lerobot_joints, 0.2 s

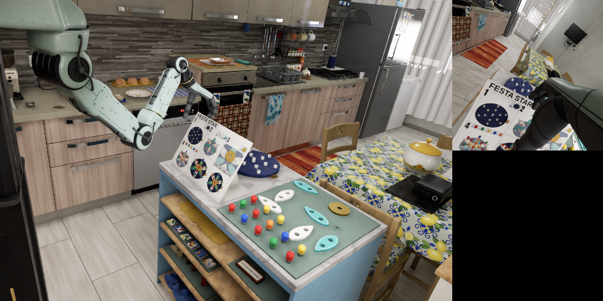R joints -37 38 101 -22 -107 24, 630 337 305, 0 0 -100, 100 0 0, 105, tips 19 -13 148, 24 125 149, 5 98 146, -16 106 146. Torso joints 741. Base. Camera 68 -982 812, 44 79 -43, 89 -43 11
{"j1.pos": -36.6, "j2.pos": 38.2, "j3.pos": 101.3, "j4.pos": -22.0, "j5.pos": -107.1, "j6.pos": 23.9, "grip.pos": 91, "thumb_x.pos": 19.4, "thumb_y.pos": -12.9, "thumb_z.pos": 147.5, "index_x.pos": 24.5, "index_y.pos": 125.0, "index_z.pos": 148.9, "middle_x.pos": 5.4, "middle_y.pos": 97.8, "middle_z.pos": 145.7, "ring_x.pos": -16.4, "ring_y.pos": 106.0, "ring_z.pos": 145.9, "t1.pos": 741.0, "forward.pos": 0.0, "left.pos": 0.0, "turn_left.pos": 0.0}

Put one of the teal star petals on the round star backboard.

{"j1.pos": -36.6, "j2.pos": 38.2, "j3.pos": 101.3, "j4.pos": -22.0, "j5.pos": -107.1, "j6.pos": 23.9, "grip.pos": 70, "thumb_x.pos": 19.3, "thumb_y.pos": -12.8, "thumb_z.pos": 147.6, "index_x.pos": 19.6, "index_y.pos": 125.1, "index_z.pos": 148.1, "middle_x.pos": 7.4, "middle_y.pos": 52.8, "middle_z.pos": 95.7, "ring_x.pos": -13.4, "ring_y.pos": 47.0, "ring_z.pos": 83.9, "t1.pos": 741.0, "forward.pos": 0.0, "left.pos": 0.0, "turn_left.pos": 0.0}
